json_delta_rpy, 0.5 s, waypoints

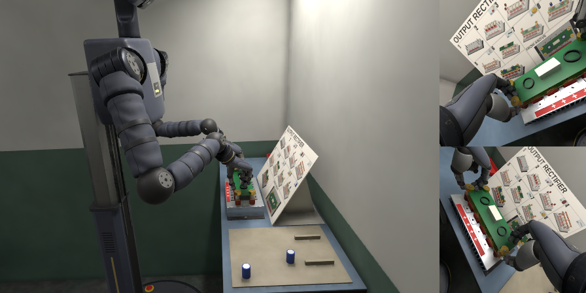R 403 -34 976, 0 0 -100, 84 54 0, 30, tips 15 24 124, 24 69 125, 6 69 125, -10 41 63, -22 39 57. L 389 182 956, 0 1 -100, -100 -8 0, 17, tips 15 -31 124, 24 -63 125, 6 -62 125, -10 -40 62, -21 -40 56. Base. Camera 369 -1039 1475, -3 95 -32, 100 2 -4

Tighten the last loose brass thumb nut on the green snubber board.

{"right": {"position": {"x": 36.2, "y": 1.7, "z": 4.9}, "rotation": {"roll": 0.1, "pitch": 0.3, "yaw": 35.1}, "thumb": {"thumb_x": 0.2, "thumb_y": 0.0, "thumb_z": 0.0}, "index": {"index_x": 0.0, "index_y": -0.4, "index_z": 0.0}, "middle": {"middle_x": 0.0, "middle_y": -0.1, "middle_z": 0.0}, "ring": {"ring_x": 0.1, "ring_y": -0.8, "ring_z": 2.6}, "little": {"little_x": 1.0, "little_y": 0.0, "little_z": 2.6}}, "left": {"position": {"x": 1.0, "y": -0.6, "z": 0.0}, "rotation": {"roll": -0.7, "pitch": 0.0, "yaw": -58.2}, "grip": 0.03, "thumb": {"thumb_x": 1.8, "thumb_y": -14.7, "thumb_z": -4.6}, "index": {"index_x": -2.0, "index_y": 8.6, "index_z": -1.9}, "middle": {"middle_x": 0.0, "middle_y": 8.1, "middle_z": -3.0}, "ring": {"ring_x": 0.1, "ring_y": -0.5, "ring_z": -4.2}, "little": {"little_x": 0.1, "little_y": -0.4, "little_z": -2.9}}, "base": {"forward": -0.1, "left": 0.1, "turn_left": 0.0}}
